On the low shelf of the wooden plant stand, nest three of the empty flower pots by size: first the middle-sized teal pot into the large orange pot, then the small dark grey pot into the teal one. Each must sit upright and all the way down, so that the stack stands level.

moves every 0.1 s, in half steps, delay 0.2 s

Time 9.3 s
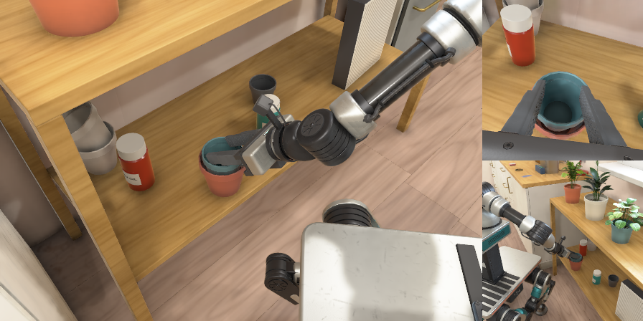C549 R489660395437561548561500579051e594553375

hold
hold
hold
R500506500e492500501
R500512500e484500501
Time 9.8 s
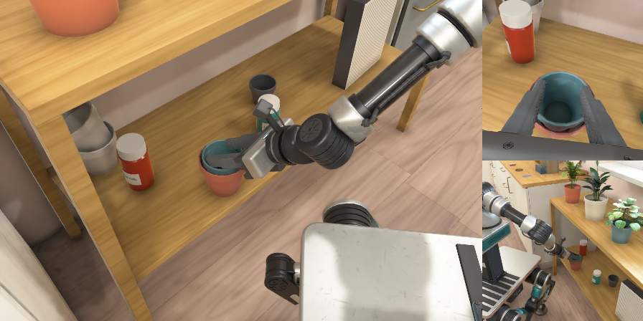C549 R489660395437562548561500579051e594553375

R500516500e480498504
R500514500e480498504
R500508500
hold
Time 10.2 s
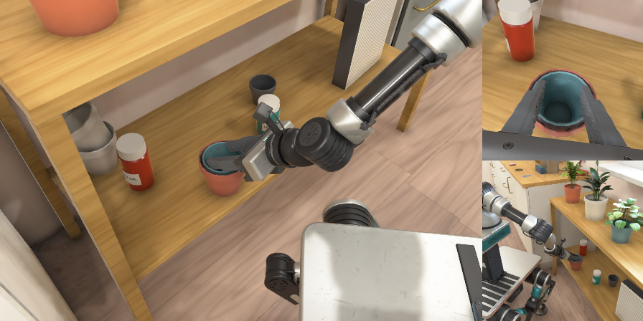C549 R489663396437561548561500579051e591553376

hold
R502504500500500500490
R502504500500500498490
R502504500500500498490
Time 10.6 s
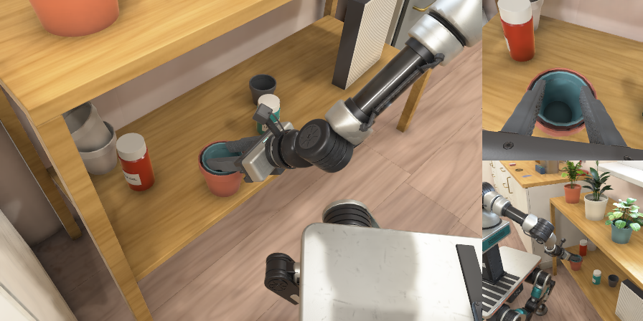C549 R489663396437561548561500579045e590553376

hold
hold
hold
R500498498
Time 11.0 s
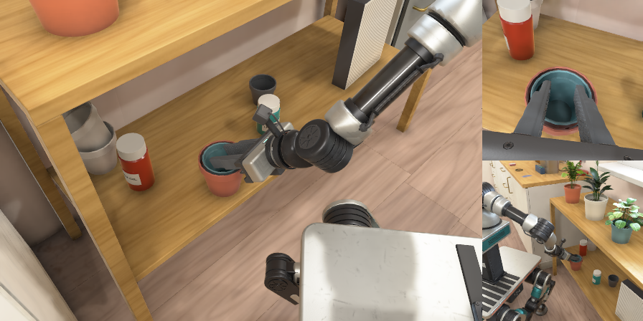C549 R490663396438562548561500579035e590553376

R508488493500500502500
R517474489
R533454485500502502500
R547436488502504502497
R563424509500510500500
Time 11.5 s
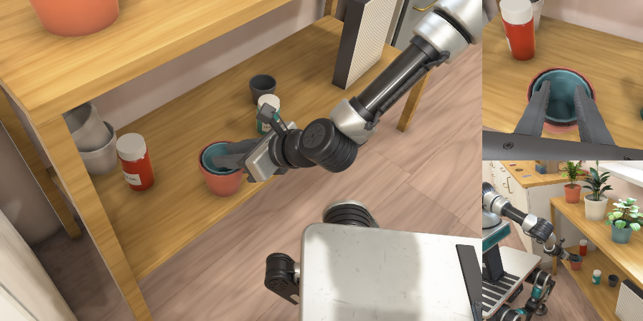C549 R493658394437561548561500579033e593550376

R571422541498516498500
R562436579498522496500
R545456607496524496497
R526476624496526496500
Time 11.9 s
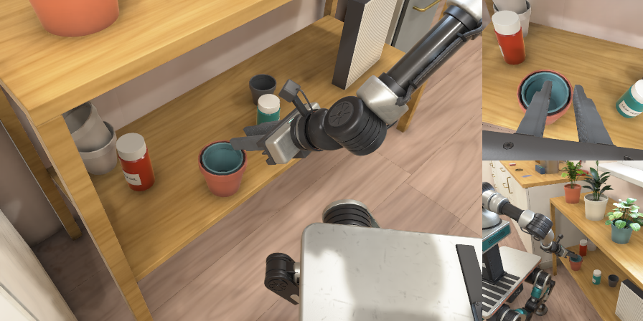C549 R504646401443562554569500573029e602538378

R517488633496526496500
R513500635496526496500
R515512633496524496496e453488510
R518526631496524496500e452504506
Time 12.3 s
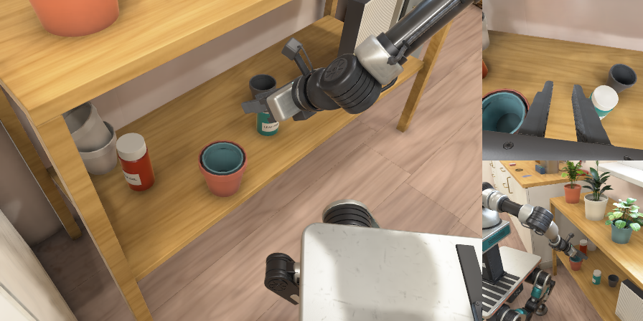C549 R507644421452565559578500563029e600532380

R522538627496524496500e444520504
R526552620496526496500e446540498
R529564614496524496497e441554495
R530568604496522496500
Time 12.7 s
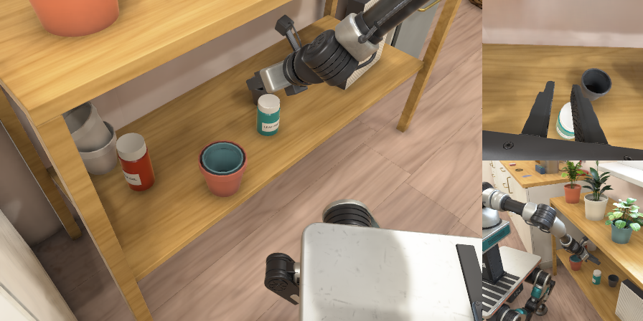C549 R511650444462567564586500551025e591534381

R529566592498520498500
R524552570498516498500
R518538551498512498500
R510520527
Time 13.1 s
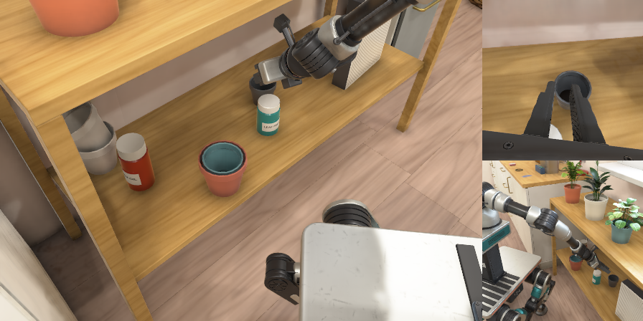C549 R515661461471569566592500540022e582545379

hold
hold
R500502500
hold
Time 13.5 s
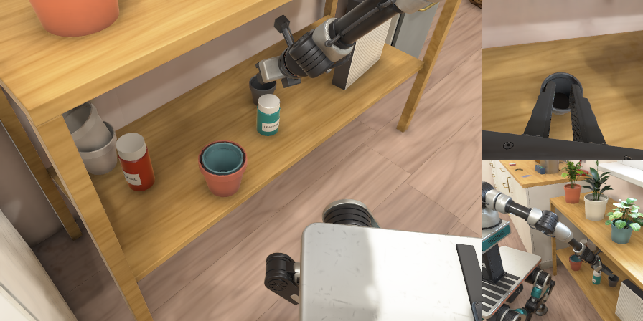C549 R517663464473570567593500537022e579547378

hold
R496508506
R495514514
R492522521
R494526523
R493528517
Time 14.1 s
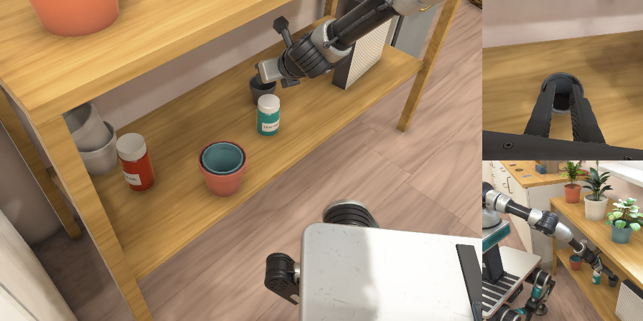C549 R516665466473570566593500537022e576550376

R495524514
R497516508
hold
hold
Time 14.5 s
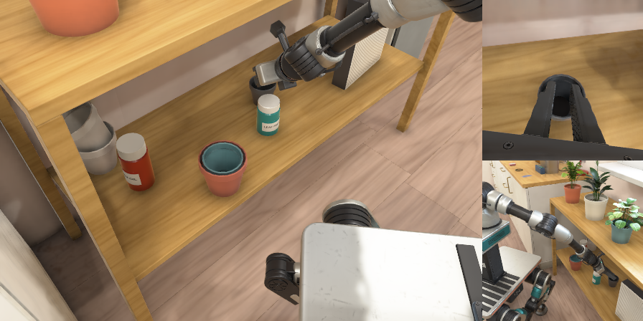C549 R515669469473570566593500537022e571556373

hold
R500500500500500500514
hold
R500500500
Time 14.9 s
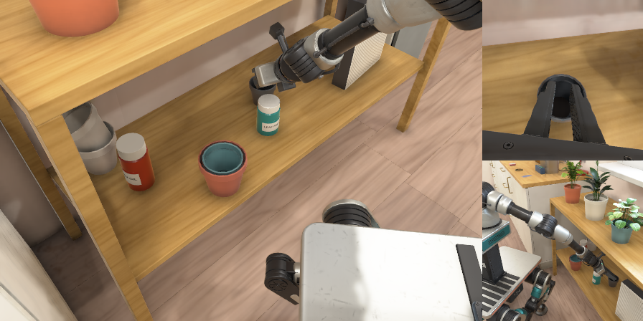C549 R515670469473570566593500537035e570556373

hold
R500498500500500500505
R496488494502500500500
R487472487504500502500
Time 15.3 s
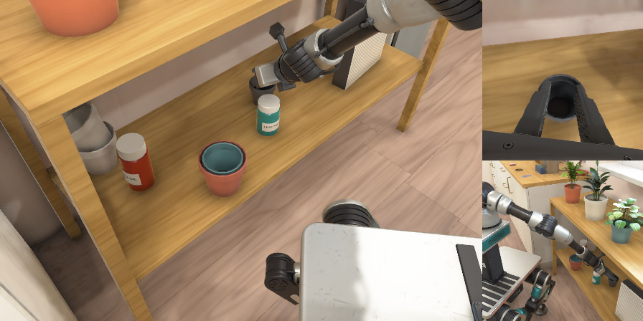C549 R515670469473570566593500538037e571556373

R474446476508498503500
R463426463510498505500
R452410448515496507500
R444406432515494507500
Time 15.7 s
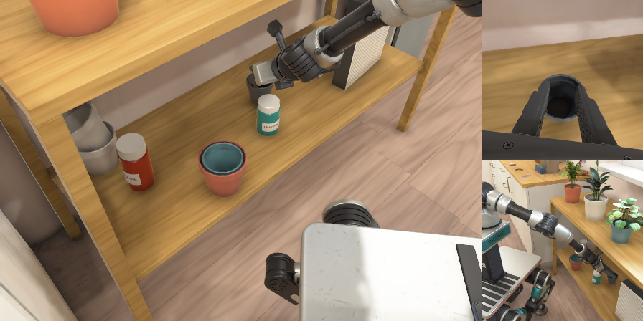C549 R510661464471566570592500538037e576550376

R439414419515492507500e529446516
R437424409515492507500e515458511
R438442399515492507500
R437458391513492507500
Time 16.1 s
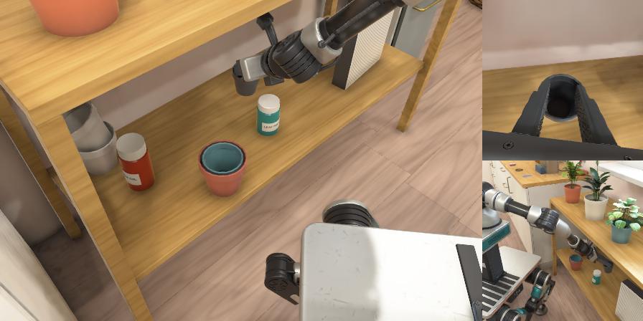C549 R500646450466558574591500542037e581540380

R443470384511492507500
R446478380510490505500
R459486381508490505500
R469490388508492503500
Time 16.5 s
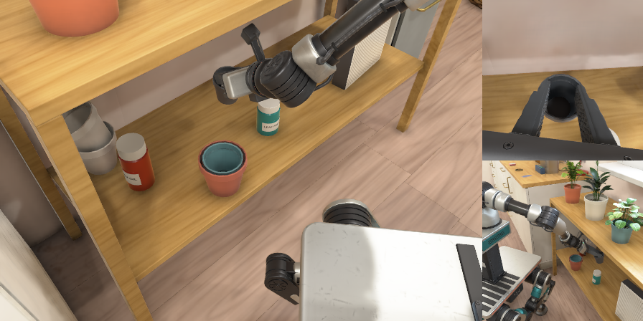C549 R490641430460552576588500547037e580540380

R483494411504494504500
R491496437504496502500
R497496466
hold
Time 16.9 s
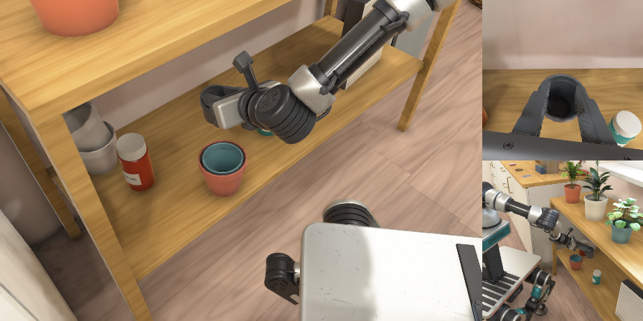C549 R487639416457549576587500549037e579543379

hold
hold
R501500486500498500500
R503500468
R511502439500496500500
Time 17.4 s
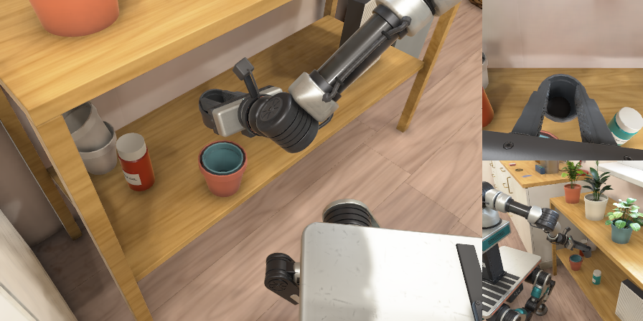C549 R487639414457549576587500550037e579544379

R517506416498496500500
R521524410494494496500
R520546418489494493500
R510566451481496487500
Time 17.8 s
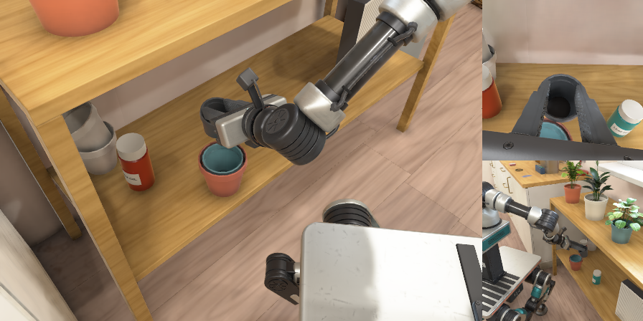C549 R490641401455550574585500552037e580546378

R501578482477498486500
R494568504477500486500
R494552506479500486500
R496538504483500489500
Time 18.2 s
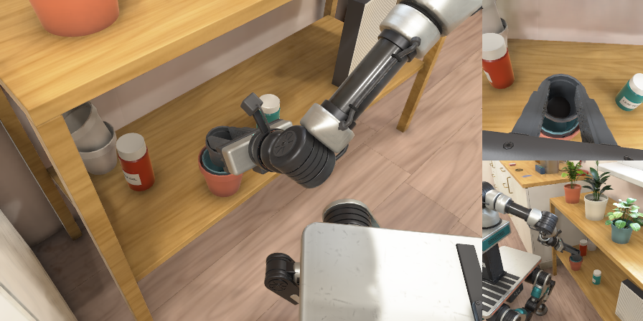C549 R491653395458562566584500554037e578549377

R498530504487500493500
R498526502
R500522500
R500514500
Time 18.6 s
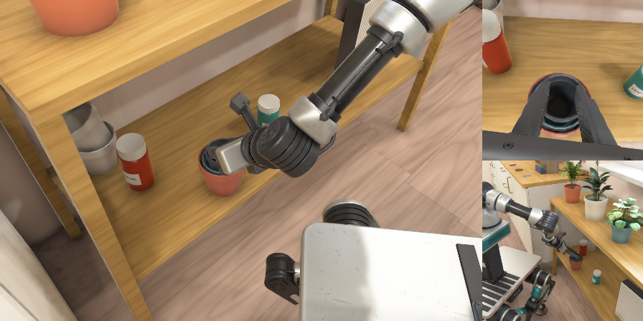C549 R490659396461569561584500554037e576548377

hold
hold
hold
R500504500
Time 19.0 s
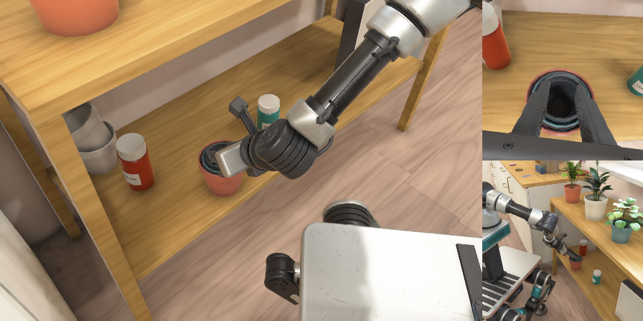C549 R490661396461569561584500554037e575549377

R500508500
R500510500
R500510500
hold
hold
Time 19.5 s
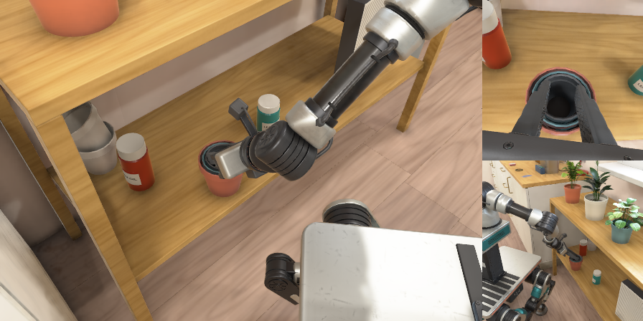C549 R490662396461569561584500554037e575550376

hold
R500504500500500500490
R500504500500500500490
R500502500500500500494
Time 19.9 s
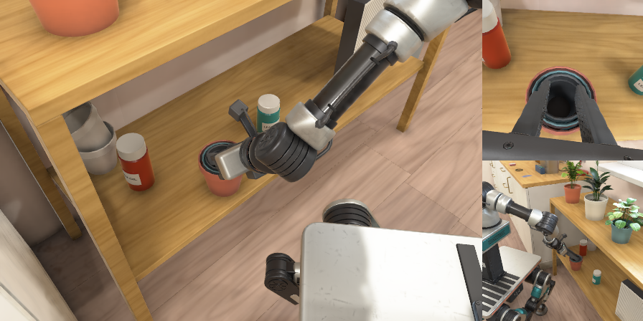C549 R490662396461569561584500554027e575551376

hold
hold
hold
R504494496
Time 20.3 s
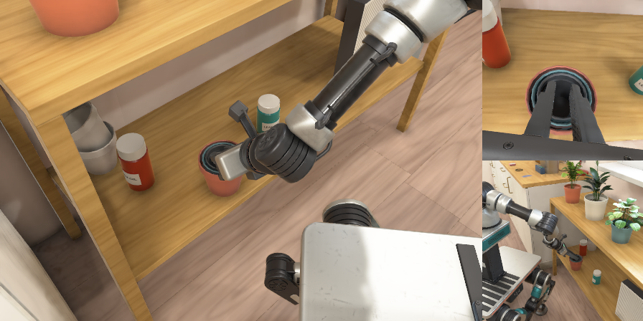C549 R490663396461569561584500554021e575551376

R507482487
R516466475
R527452458502500500500
R541446437
R554450418
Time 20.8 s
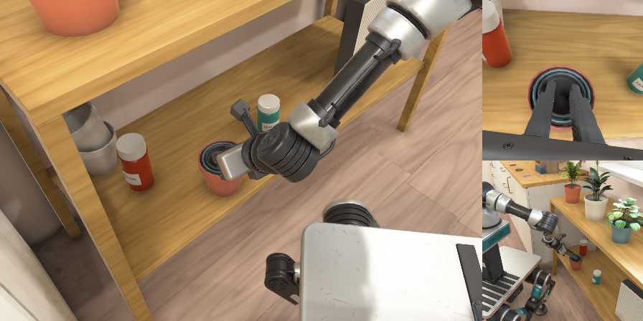C549 R492658392461569561584500554021e577548377

R559456407500500500540
R559462405498500500540
R552468418498500500540
R539476439498500500540
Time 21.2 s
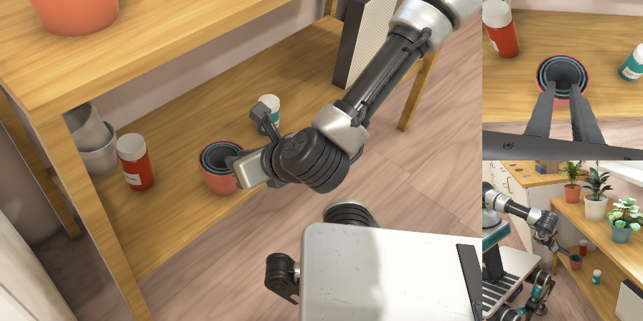C549 R501650379461569561584500554034e583546378

R525486462500502498540
R513494481500502498540
R503498492500500500525
R500500498500500500500
